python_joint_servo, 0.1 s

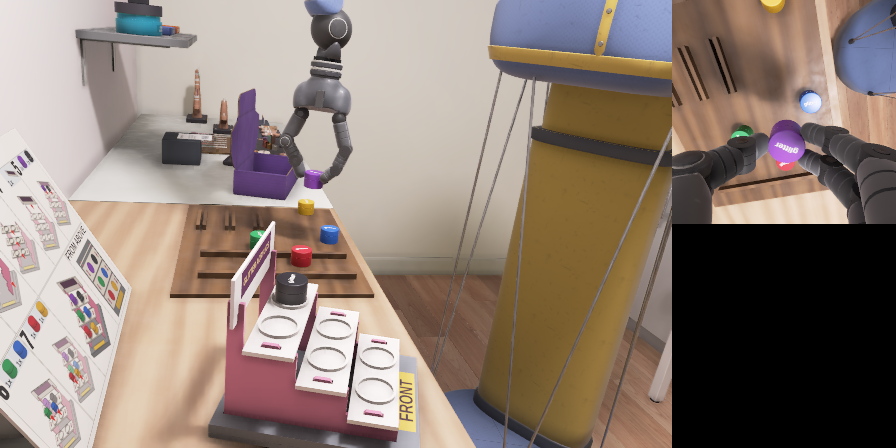R joints 86 61 -116 132 -64 -25 26, 506 -313 940, 9 4 -99, -63 78 -3, 29, tips 0 -26 176, 15 26 178, -15 26 178. Torso joints 885. Base. Camera 1211 424 1198, -69 -64 -34, -71 70 10
arm.servo_j([1.499, 1.065, -2.021, 2.298, -1.117, -0.435, 0.462])
arm.gripper.move(0.029)
arm.move_thumb(0.000, -0.026, 0.176)
arm.move_index(0.015, 0.026, 0.178)
arm.move_middle(-0.015, 0.026, 0.178)
torso.move(0.885)
base.move(0.000, 0.000, 0.000)

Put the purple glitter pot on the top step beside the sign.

arm.servo_j([1.533, 0.938, -1.996, 2.241, -1.162, -0.376, 0.706])
arm.gripper.move(0.014)
arm.move_thumb(0.000, -0.017, 0.173)
arm.move_index(0.015, 0.019, 0.176)
arm.move_middle(-0.015, 0.018, 0.176)
